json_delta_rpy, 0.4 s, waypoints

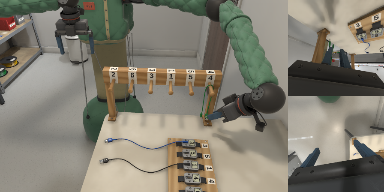R 641 -19 1038, 0 0 -100, 0 100 0, 110. L 888 495 888, -51 -44 -74, 60 -80 6, 24. Camera 1476 223 1419, -80 3 -60, 4 100 -1

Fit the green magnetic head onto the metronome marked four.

{"right": {"position": {"x": 0.3, "y": 0.1, "z": -0.2}}, "left": {"position": {"x": -23.0, "y": -16.1, "z": -41.1}, "rotation": {"roll": -2.8, "pitch": 4.4, "yaw": -2.0}, "grip": 0.15}}
